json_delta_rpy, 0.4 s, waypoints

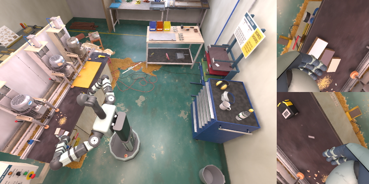R 562 -280 1041, 99 13 1, 1 1 -100, 81, tips 12 -10 103, 18 89 104, 3 90 105, -10 90 102. L 582 213 1035, 98 -21 -1, 1 -1 100, 50, tips 13 -8 105, 18 -70 105, 3 -71 105, -11 -71 102. Base. Camera -398 357 2351, 15 -55 -82, -98 -20 -4

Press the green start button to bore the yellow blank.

{"right": {"position": {"x": 0.4, "y": 0.7, "z": -0.2}, "thumb": {"thumb_x": 0.1, "thumb_y": 0.6, "thumb_z": 0.4}, "index": {"index_x": 0.0, "index_y": -0.6, "index_z": 0.4}, "middle": {"middle_x": 0.1, "middle_y": -0.2, "middle_z": 0.1}, "ring": {"ring_x": 0.1, "ring_y": 0.0, "ring_z": 0.0}}, "left": {"position": {"x": -2.2, "y": 60.8, "z": 0.0}, "grip": 0.48, "thumb": {"thumb_x": 0.1, "thumb_y": -5.3, "thumb_z": 0.0}, "index": {"index_x": 0.0, "index_y": 7.5, "index_z": 0.0}, "middle": {"middle_x": 0.0, "middle_y": 7.4, "middle_z": 0.0}, "ring": {"ring_x": 0.0, "ring_y": 8.0, "ring_z": 0.0}}, "base": {"forward": -0.1, "left": 0.1, "turn_left": 0.0}}
